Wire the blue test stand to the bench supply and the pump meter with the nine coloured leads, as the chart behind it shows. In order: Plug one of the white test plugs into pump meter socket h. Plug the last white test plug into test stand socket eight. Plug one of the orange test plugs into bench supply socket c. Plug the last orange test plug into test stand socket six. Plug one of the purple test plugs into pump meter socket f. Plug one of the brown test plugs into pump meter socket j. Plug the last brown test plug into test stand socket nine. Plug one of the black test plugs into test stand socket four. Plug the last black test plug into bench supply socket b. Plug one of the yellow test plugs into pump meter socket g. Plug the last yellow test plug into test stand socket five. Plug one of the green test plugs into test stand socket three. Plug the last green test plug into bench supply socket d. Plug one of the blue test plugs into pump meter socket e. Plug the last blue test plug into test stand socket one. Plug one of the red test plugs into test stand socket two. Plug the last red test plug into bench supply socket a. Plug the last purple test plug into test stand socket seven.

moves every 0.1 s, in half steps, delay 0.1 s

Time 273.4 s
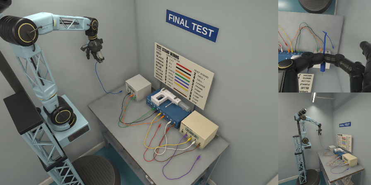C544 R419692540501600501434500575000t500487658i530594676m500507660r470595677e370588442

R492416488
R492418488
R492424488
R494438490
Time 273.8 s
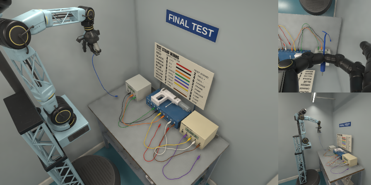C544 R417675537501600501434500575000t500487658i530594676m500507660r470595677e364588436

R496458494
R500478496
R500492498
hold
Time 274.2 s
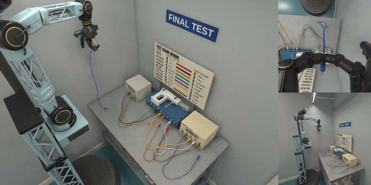C544 R416668536501600500434500576000t500487658i530594676m500507660r470595677e361588434

hold
hold
hold
hold
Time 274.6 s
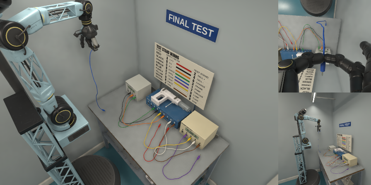C544 R416668536500600500434500576000t500487658i530594676m500507660r470595677e362588434

hold
hold
hold
hold
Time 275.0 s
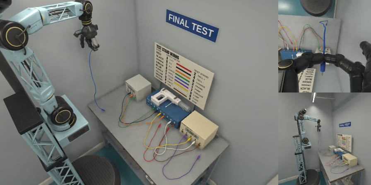C544 R416668536500600500434500576000t500487658i530594676m500507660r470595677e362588434

hold
hold
hold
hold
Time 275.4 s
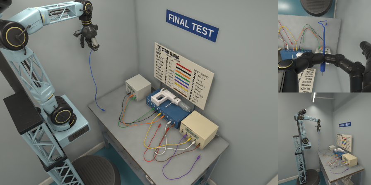C544 R416668536500600500434500576000t500487658i530594676m500507660r470595677e362588434

hold
hold
hold
hold
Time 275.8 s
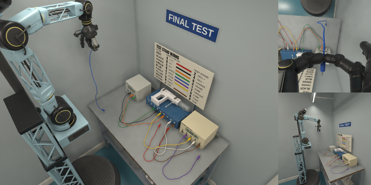C544 R416668536500600500434500576000t500487658i530594676m500507660r470595677e362588434

Ri500498501r500499500
Ri500499500r500501499
Ri500499500r500501499
Ri500499500r500500499
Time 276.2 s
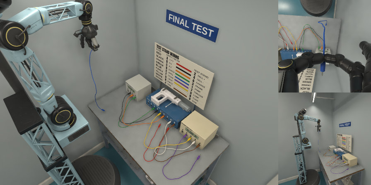C544 R416668536500600500434500576000t500487658i530593677m500507660r470594676e362588434

Ri500498500r500499500
Rr500498501
Ri500498500r500497501
hold
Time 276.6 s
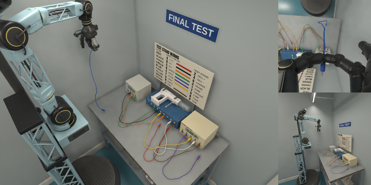C544 R416668536500600500434500576000t500487658i530591677m500507660r470593676e362588434

hold
R510504488i500493501r500495501
R523512473r500495501
R540534451i500493501r500495501
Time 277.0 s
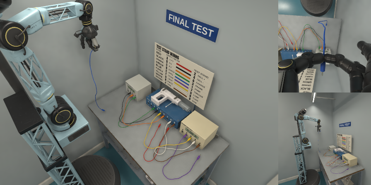C544 R417668535501600500435500576000t500487658i530586677m500507660r470588677e361588434

R552560436i500493501r500495500
R554586434502500500500i500493501r500495500
R548602438504500502500i500493500r500494500
R542612445
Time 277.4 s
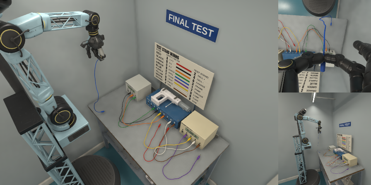C544 R427682523500600501434499576000t500487658i530577678m500507660r470581678e360588432

R540616449502500500500
R541618453504500500500
R541618455504500502500
R543618461
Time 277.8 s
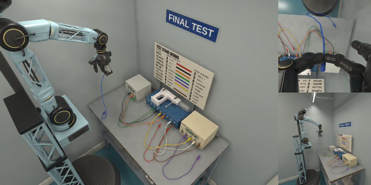C544 R436706512498600503435496576000t500490658i530574678m500507661r470578678e363588434

R547620471502500500500
R550622488504500500500
R554620500i500497500r500493500
R557614516504500500500
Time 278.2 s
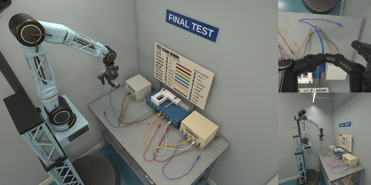C544 R445731508496600505435493575000t500491656i530574678m500506661r470578678e378588444

R555606526r500494500
R486472494498500500500
R463430481498500498500
hold
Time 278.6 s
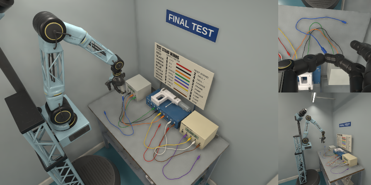C544 R451741510495600505435493575000t500490656i530571678m500507661r470571678e395591455

hold
hold
hold
hold
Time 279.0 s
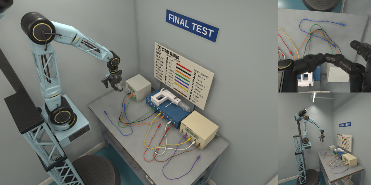C544 R449737508496600505435493575000t500490656i530571678m500507661r470571678e386589449

hold
hold
R496516502500492500500t500486508i500522496m500503497r500523496
R490536504500480500500t500470508i500554479m500514499r500554479
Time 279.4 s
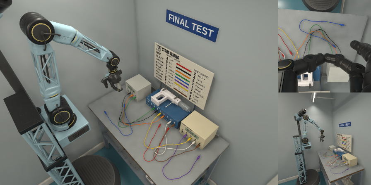C544 R448737508496600505434493575000t500490656i530572678m500507661r470572678e386589449

R486568508500466500500t500475501
R480592511500454498500t500488497
R474606513500446496500
R472612513500442496500t500501499
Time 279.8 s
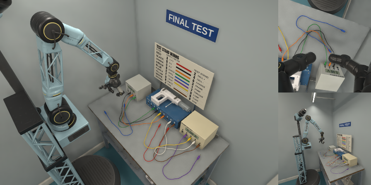C544 R445752510495600504417494555028t500469657i530623659m500520660r470623659e395591456

R472612513502442498500t500503501
R472612511502442498500t500505501
R474610511502442496500t500506501
R472612513502442496500t500503500m500498499
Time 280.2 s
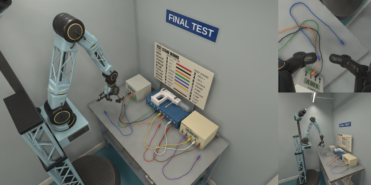C544 R439775512495600502402495517026t500471658i530623659m500521660r470623658e413599470

R472612513504442498500t500504498i500499500m500493497r500499500
R472608513504442498500t500503500i500502498m500501500r500501498
R474598511504442498500t500502500i500502498m500499500r500502498
R472582513504446496500t500502501i500503497m500504502r500503497
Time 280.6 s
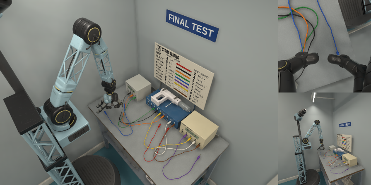C544 R434798515496600502403497475019t500475657i530620661m500518659r470620662e428614489

R463550517504456496500i500505496m500502501r500503497
R451520526502468498500r500503497
R437500532500482498500r500503497
R435496534r500506494
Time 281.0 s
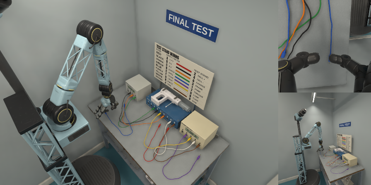C544 R425807519497600502415498448020t500477658i530623659m500520660r470618663e427623506

R447494530500498500500r500507494
R465492519
R486494506r500505496
Rr500502498
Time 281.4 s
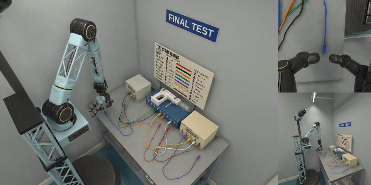C544 R415806524497600502416499446020t500477658i530623658m500520660r470623658e416622512

R500500500r500501499
hold
R500502500
R500516500
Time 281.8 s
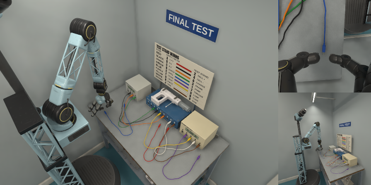C544 R415806524497600502416499446020t500477658i530623658m500520660r470624657e416622511

R500532500502500498500
R498558500
R498574502502502498500e504574574
R498582502e510582572
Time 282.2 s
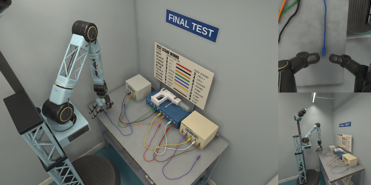C544 R415815524497600503415499447020t500477658i530623658m500520660r470624657e416628518

R500574500
R500554498
R500532498
R500514498
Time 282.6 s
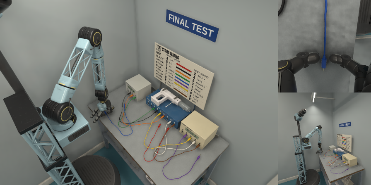C544 R415828525498600503415500447020t500477658i530623658m500520660r470624657e418643531

hold
hold
hold
R500502500
R500504500
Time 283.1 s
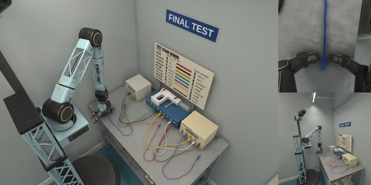C544 R415829524498600503415500447020t500477658i530623658m500520660r470624657e418645532

hold
hold
R500498500
R500496500
R500496500
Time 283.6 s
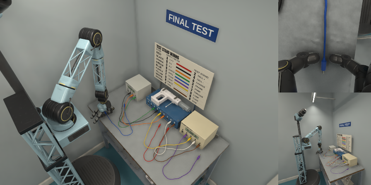C544 R415829525498600503415500447020t500477658i530623658m500520660r470624657e418645533

hold
R500498500
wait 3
Rt500504500i500501499m500497500
Rt500505500m500495500
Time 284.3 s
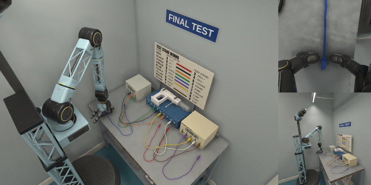C544 R415829525498600503415500447020t500477658i530623658m500520660r470624657e418644532

Rt500505500m500495500
Rt500504500i500502498m500495500
Rt500503500m500495500
Rt500503500m500495500
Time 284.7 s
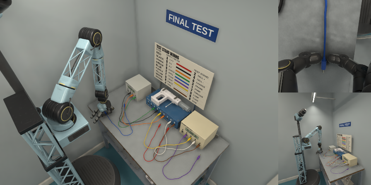C544 R415829525498600503415500447010t500482658i530622659m500515660r470624657e418644532

Rt500504500m500495500
Rt500504500m500495500
Rt500505500m500496500
Rt500505499
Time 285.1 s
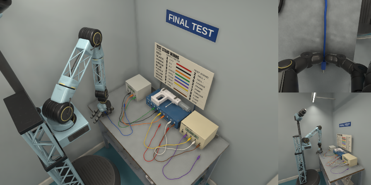C544 R415829525498600503415500447000t500486658i530622659m500509660r470624657e418644532

Rt500503498i500502498m500495497r500499501
Rt500503498i500499500m500494497r500496503
Rt500503497i500498502m500493496r500495504
Rt500504497i500497502m500492496r500494505
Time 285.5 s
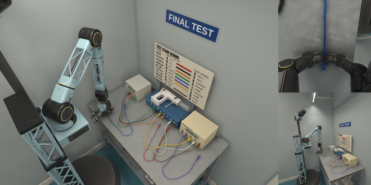C544 R415829525498600503415500447000t500488658i530620661m500509661r470623658e418644532

Ri500498501r500492506
R500498500t500505497i500498501m500491495r500492506
R500490500i500500499m500490495r500492506
R500478500t500506496i500502499m500490494r500492505
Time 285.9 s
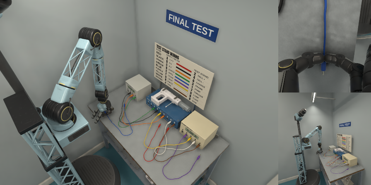C544 R415829525498600503415500447000t500488658i530612668m500508660r470614665e418644532

R500466498
R500462498t500507496i500502499m500488493r500494503
R500468500r500493504
R500480502t500508495i500499501m500487492r500492504
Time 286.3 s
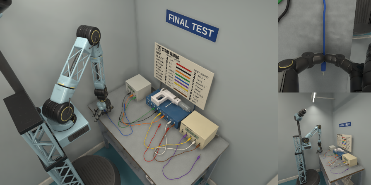C544 R415823524498600503415500447000t500488658i530611668m500508661r470606671e417638528

Ri500498501r500493504
R500498500
Ri500499501r500496502
hold
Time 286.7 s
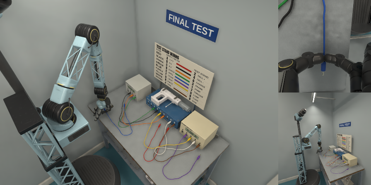C544 R415820525498600503415500447000t500488658i530606671m500508661r470598675e416635526

Rr500508496
Ri500503498r500508496
Ri500503498r500508496
Ri500503498r500508495
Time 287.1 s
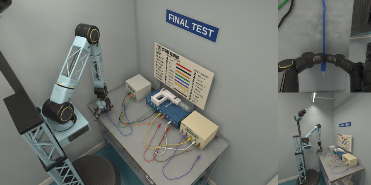C544 R415820525498600503415500447000t500488658i530608670m500508661r470602673e416635526

Ri500503498r500508495
Ri500503498r500508495
Ri500503498r500508495
Ri500503498r500507495
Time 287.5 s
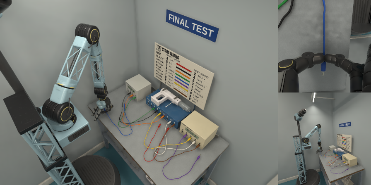C544 R415820525498600503415500447000t500488658i530612668m500508661r470611668e416635526

hold
hold
R510488494500506500500
R526474487500512500500
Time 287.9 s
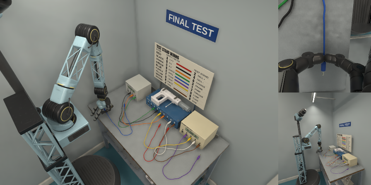C544 R415820525498600503415500447000t500488658i530614666m500508661r470617663e416635526

R549452474500524500500
R569436466498534500500
R579426462498540500500
R581426459498540500500
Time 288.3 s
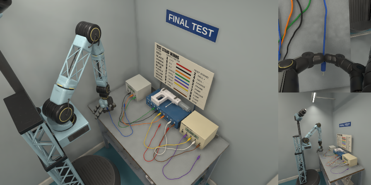C544 R424811520499600503408500461000t500488658i530615666m500508661r470618663e422627513

R579432458498538500500
R579436456498536500500
R579438454498534500500
R578442450498532500500
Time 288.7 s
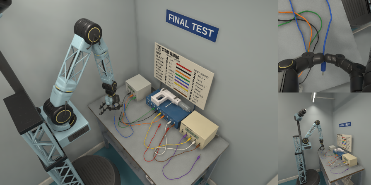C544 R440797512500600502401500488000t500488658i530615666m500508661r470618663e429614490

R580444441500530500500
R582448435500530500500
R584452431500528500500
R586456425498524500500
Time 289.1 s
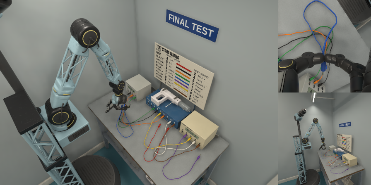C544 R457785500500600502401500510000t500488658i530615666m500508661r470618663e430607470

R590458419498522500500
R591460413500522500500
R589462411500522500500e502492442
R589464411498522500500
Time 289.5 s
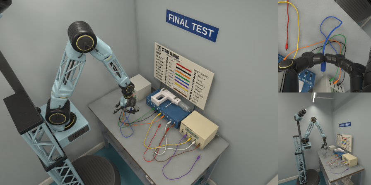C544 R475776484500600502404500527000t500488658i530615666m500508661r470618663e431604453

R589464413498522500500
R591464413500522500500
R591464411500520498500
R589464411498520498500
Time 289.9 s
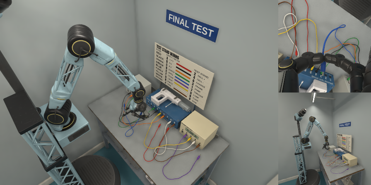C544 R494768466500600502409499542000t500488658i530615666m500508661r470618663e433603442

R589462411498520498500
R589462411498522500500
R589462411500522500500
R589464413500522498500
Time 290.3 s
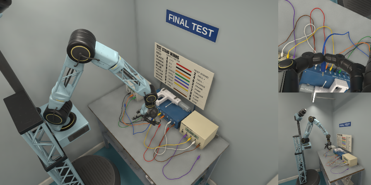C544 R512761447500600501416499554000t500488658i530615666m500508661r470618663e436605434

R591464411498520498500e527520477
R589464411498520498500e531524481
R587464415500520500500
R576468424500518498500
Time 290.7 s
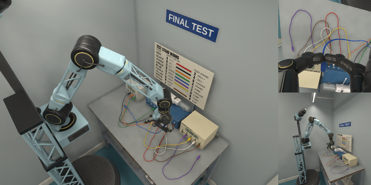C544 R531753429500600501425499566000t500488658i530615666m500508661r470618663e442610429

R564474434498516498500
R545482457498510498500
R529486475498506498500
R514494488
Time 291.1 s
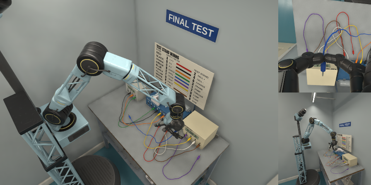C544 R545747416501600501433500574000t500488658i530615666m500508661r470618663e448615424

R504498496500502500500
R500500500
hold
hold
